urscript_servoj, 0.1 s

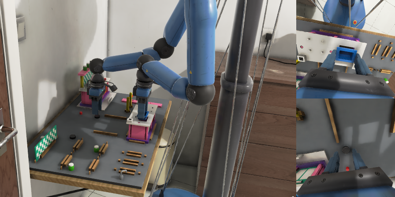R joints -20 17 63 0 -80 20, 500 -64 813, 0 0 -100, 0 100 0, 41. L joints -43 -18 116 0 -98 43, 255 51 892, 0 0 -100, 0 100 0, 57. Torso joints 801. Base. Camera 36 1354 1536, 14 -91 -40, -98 -18 7
servoj([-0.3469, 0.2941, 1.0983, -0.0016, -1.3932, 0.3480]) # right
rq_move(143) # right
servoj([-0.7530, -0.3227, 2.0278, 0.0029, -1.7063, 0.7513]) # left
rq_move(101) # left
set_torso([0.801])
set_base([0.000, 0.000, 0.0000])

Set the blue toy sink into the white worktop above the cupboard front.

servoj([-0.7605, -0.3285, 2.0249, 0.0030, -1.6975, 0.7588]) # left
rq_move(127) # left
